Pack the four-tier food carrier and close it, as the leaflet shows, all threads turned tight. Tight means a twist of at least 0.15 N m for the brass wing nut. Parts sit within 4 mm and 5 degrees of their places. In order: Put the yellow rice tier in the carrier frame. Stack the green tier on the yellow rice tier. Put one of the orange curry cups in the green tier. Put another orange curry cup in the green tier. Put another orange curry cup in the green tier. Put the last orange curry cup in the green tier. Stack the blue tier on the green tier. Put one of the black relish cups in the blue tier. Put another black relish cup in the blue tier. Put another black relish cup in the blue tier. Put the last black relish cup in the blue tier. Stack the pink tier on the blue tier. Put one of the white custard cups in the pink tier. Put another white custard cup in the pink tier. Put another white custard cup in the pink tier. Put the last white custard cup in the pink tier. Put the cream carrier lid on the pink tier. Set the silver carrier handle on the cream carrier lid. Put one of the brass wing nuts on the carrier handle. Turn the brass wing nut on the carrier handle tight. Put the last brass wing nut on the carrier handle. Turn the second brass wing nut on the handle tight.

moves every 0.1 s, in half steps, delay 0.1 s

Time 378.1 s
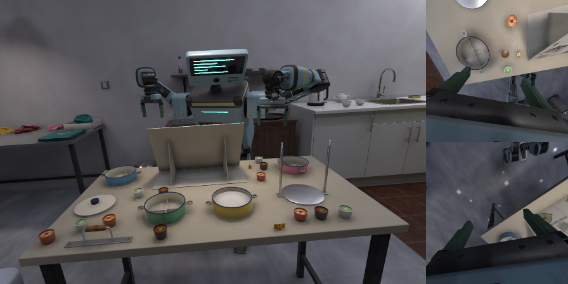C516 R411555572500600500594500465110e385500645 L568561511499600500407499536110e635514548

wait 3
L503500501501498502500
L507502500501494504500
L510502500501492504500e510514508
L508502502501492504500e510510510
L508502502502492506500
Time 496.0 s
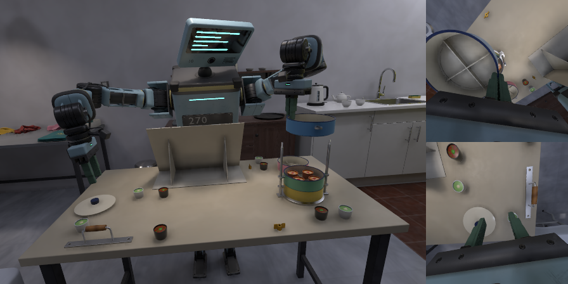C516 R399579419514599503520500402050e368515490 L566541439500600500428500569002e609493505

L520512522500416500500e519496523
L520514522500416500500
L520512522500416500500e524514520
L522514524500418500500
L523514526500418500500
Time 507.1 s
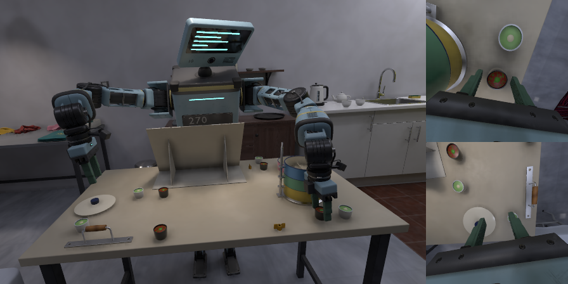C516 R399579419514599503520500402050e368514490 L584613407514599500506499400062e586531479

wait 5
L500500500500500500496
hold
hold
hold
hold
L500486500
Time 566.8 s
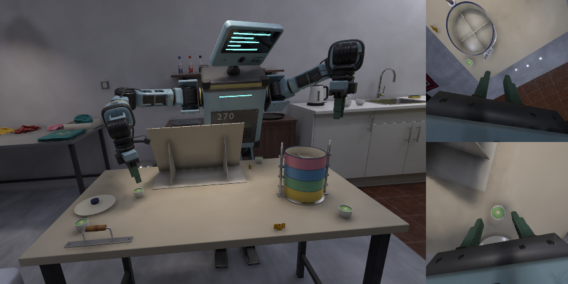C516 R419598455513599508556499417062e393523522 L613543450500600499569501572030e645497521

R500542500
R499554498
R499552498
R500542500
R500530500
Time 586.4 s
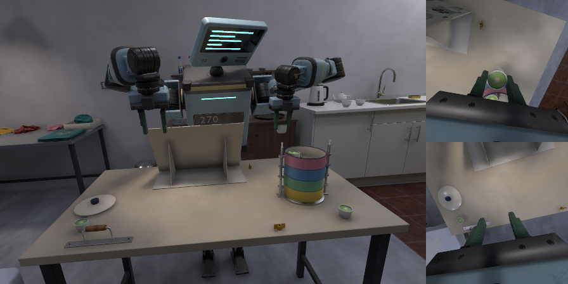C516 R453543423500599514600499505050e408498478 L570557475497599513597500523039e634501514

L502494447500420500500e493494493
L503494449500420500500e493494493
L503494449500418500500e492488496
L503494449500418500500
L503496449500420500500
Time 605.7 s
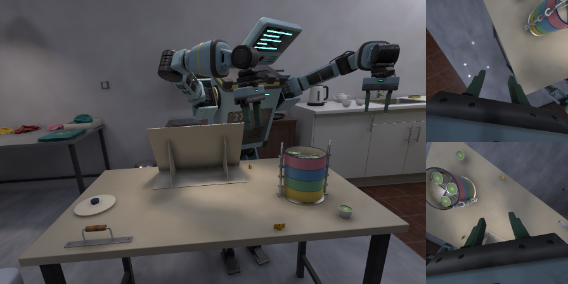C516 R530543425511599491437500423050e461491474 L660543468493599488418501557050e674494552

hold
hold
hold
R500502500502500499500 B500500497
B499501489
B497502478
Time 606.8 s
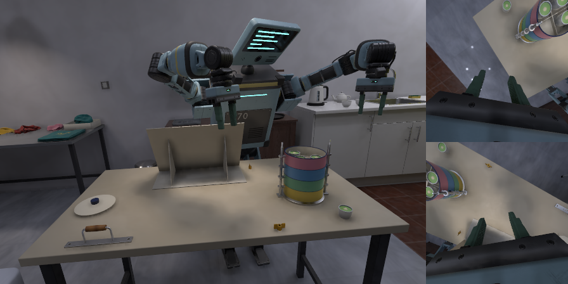C516 R505543432510599490425501434050e443491496 L641543453491599490429501570050e668494530

B491508428
B491508425
B491508423
B491508424
B491507427
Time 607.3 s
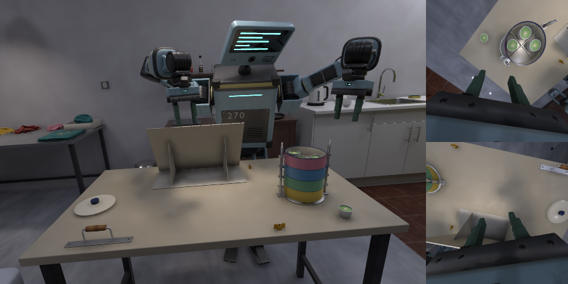C516 R468543454507599488409501458050e427491532 L605543436488599493452501588050e652494502

B492507432
B492506438
B493505446
B495504455
B496504466
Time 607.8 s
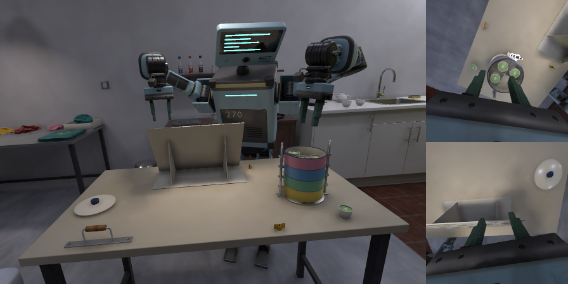C516 R443543480504599486402501481050e422491564 L572543429487599496474501597050e634494483

B497503477
B499501488
hold
hold
hold
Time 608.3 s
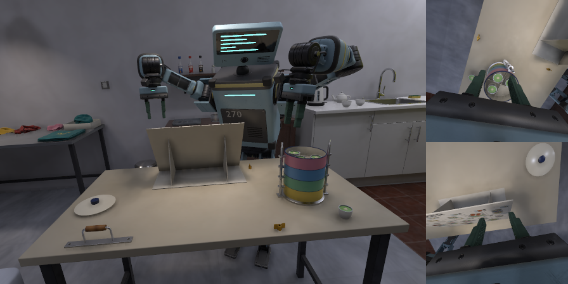C516 R438543487503599486401501487050e422491570 L563543429487599496480501598050e631494480

hold
L503500501500498500512
L505506497500494500500
L511514492501486497500
L524526486501470497500e512518496
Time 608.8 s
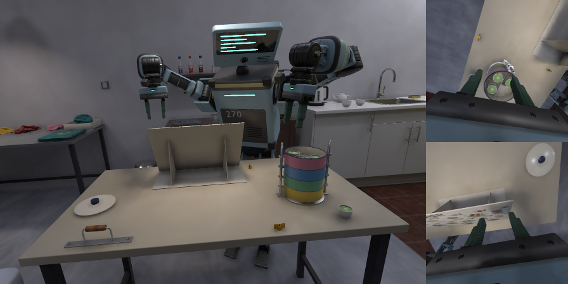C516 R438543487503599486401501487050e422491570 L564544428487599496476501597062e631495480

L535534480502452496500e517524496
L543544478504436495500
L545546474504426495500
L544548476505422494500
L543544478505420494500
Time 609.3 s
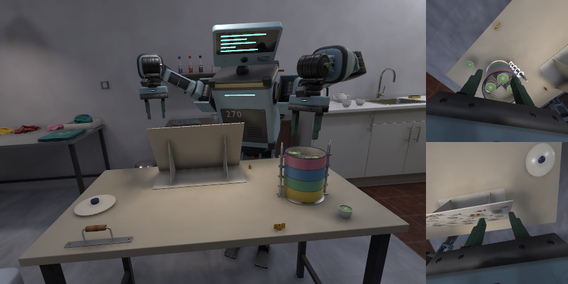C516 R438543487503599486401501487050e422491570 L575554422494600494429500570062e634500479

L541542479507418495500
L538542478508418497500
L535542480506418498500
L533540482506418498500
L533540482507420500500e504534492
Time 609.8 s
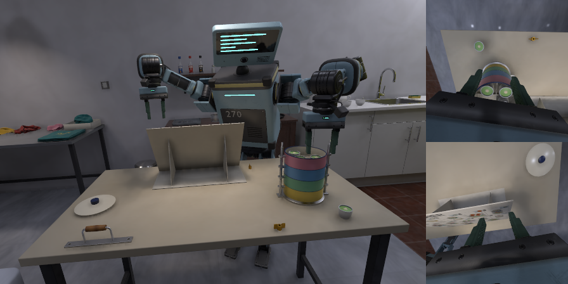C516 R438543486503599486401501487050e422491570 L585566417501600499400501499062e634506477

L533542484507420503500e507534493
L535542483507418503500e505522497
L533542482505418504500e505522497
L531546481505420507500e508524497
L531548481505420507500e509524499
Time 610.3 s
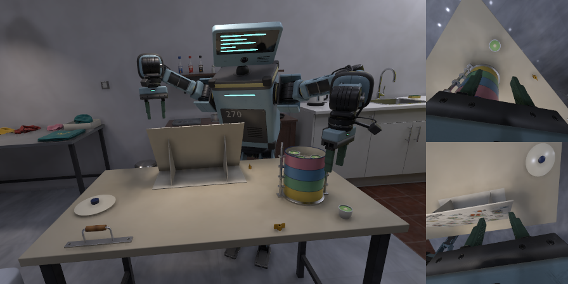C516 R438543487503599486401501487050e422491570 L595578412496600504429501429062e636513476

L530550479503420505500e510530500
L530558479502422506500e514540500
L525556483500432507500e513530501
L519554489501446504500
L510534490499464503500
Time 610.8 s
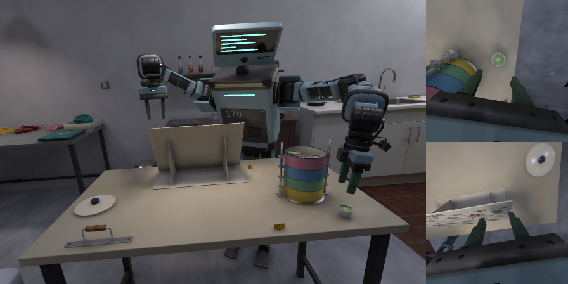C516 R438543486503599486401501487050e422490570 L602593407488599501492500400062e638521476

L505526497499478503500
hold
L498504501500498500500
hold
L500500500
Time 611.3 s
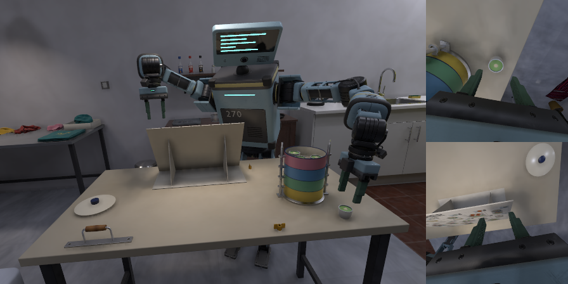C516 R438543487503599486401501487050e422491570 L603598406486599499506500400062e639523476

hold
hold
hold
L499510503
L501522504
L501540504
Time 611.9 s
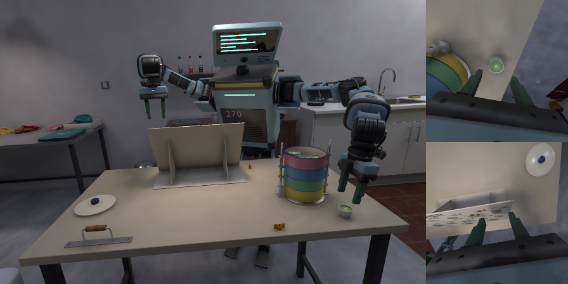C516 R438543487503599486401501487050e422491570 L603600407487599499506500400062e639524476

L501550504
L501550504
L500540500
L500528500
L500518500
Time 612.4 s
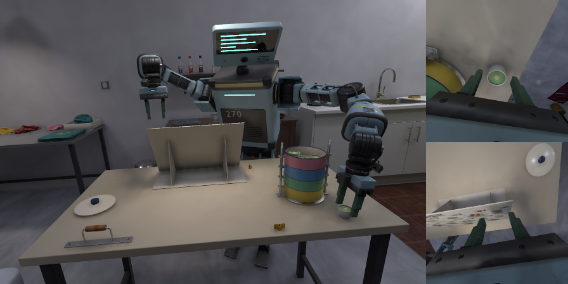C516 R438543486503599486401501487050e422491570 L603612407487599500506500400062e637529475

L500510500
hold
hold
L500500500500500500475
hold
hold
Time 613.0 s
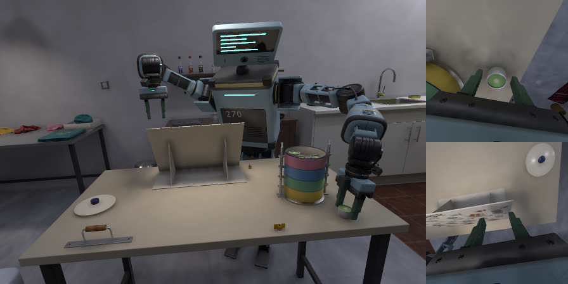C516 R438543487503599486401501487050e422491570 L603613407487599499506500400048e637530475

hold
L500500500500500500496
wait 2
L500490500
L500476500
L500452500e511472505
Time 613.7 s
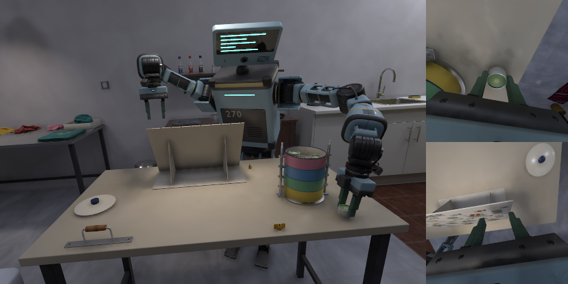C516 R438543486503599486401501487050e422491570 L603610407486599499506500400039e638529475

L500432500e513462508
L500412500e514458510
L500402500
L499412503
L500424500
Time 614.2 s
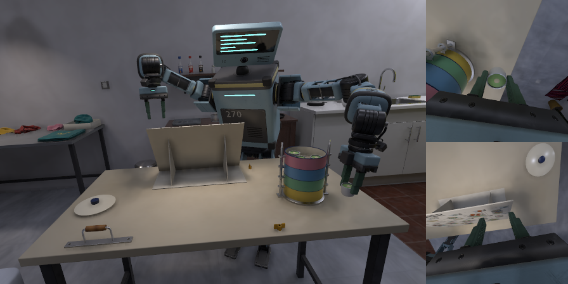C516 R438543487503599486401501487050e422491570 L603588407486599499506500400039e642519478

L500446500
L500468500
L500486500
L499496498
hold
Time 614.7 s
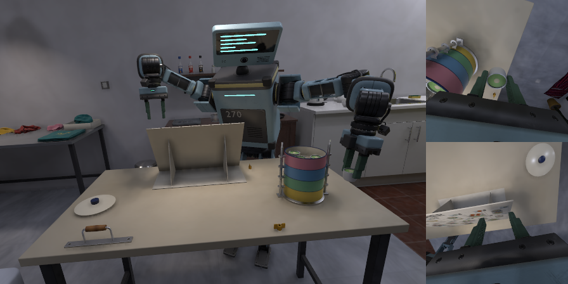C516 R438543487503599486401501487050e422491570 L603579407487599499506500400039e642516478

hold
B500499501
B503495511
B508488527
B512480544
B515475555
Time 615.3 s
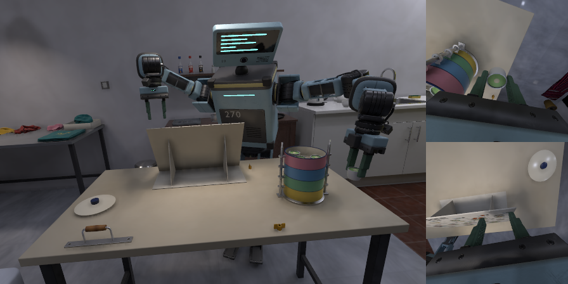C516 R441542478504599486402501479050e418491559 L612579411486599498514500401039e644516485

B516473558
B515476553
B512481542
B507489524
L503500501 B502495511
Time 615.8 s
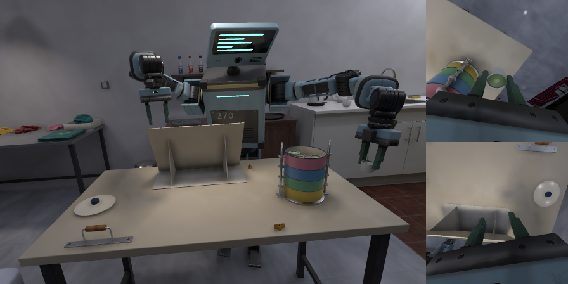C516 R448543458506599488407501463050e412491535 L628579422487599496531500405039e648516501

B501494514
B504486529
B507478544
B509472553
B509471555
